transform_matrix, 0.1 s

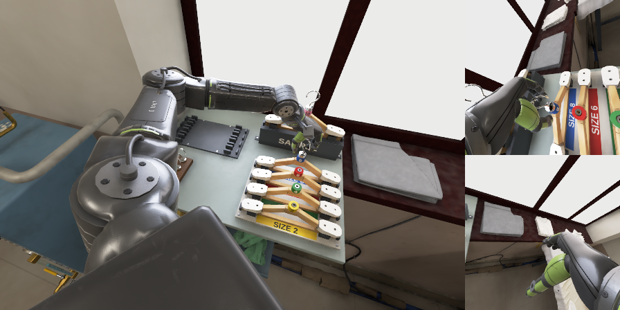R 579 -113 399, 0 0 -100, 100 0 0, 96, tips 15 -12 123, 21 106 124, 4 106 125, -13 107 122, -28 104 102. L 541 314 143, -1 1 -100, -95 31 1, 40, tips 16 -19 124, 24 -75 126, 6 -74 125, -10 -40 66, -21 -39 59. Base. Head 54 48. Camera 71 65 640, 39 54 -74, 81 -59 0
right matrix: 0.000 1.000 -0.003 0.579 1.000 0.000 -0.002 -0.113 -0.002 -0.003 -1.000 0.399; gripper: 0.096; thumb: 0.015 -0.012 0.123; index: 0.021 0.106 0.124; middle: 0.004 0.106 0.125; ring: -0.013 0.107 0.122; little: -0.028 0.104 0.102
left matrix: -0.313 -0.950 -0.006 0.541 -0.950 0.313 0.006 0.314 -0.004 0.007 -1.000 0.143; gripper: 0.040; thumb: 0.016 -0.019 0.124; index: 0.024 -0.075 0.126; middle: 0.006 -0.074 0.125; ring: -0.010 -0.040 0.066; little: -0.021 -0.039 0.059
base: 0.000 0.000 0.000
head: 0.944 0.834

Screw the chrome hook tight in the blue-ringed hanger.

right matrix: 0.000 1.000 -0.002 0.578 1.000 0.000 -0.002 -0.113 -0.002 -0.002 -1.000 0.400
left matrix: 0.044 -0.999 -0.007 0.540 -0.999 -0.044 0.001 0.314 -0.002 0.007 -1.000 0.143; thumb: 0.015 -0.019 0.124; ring: -0.010 -0.040 0.065
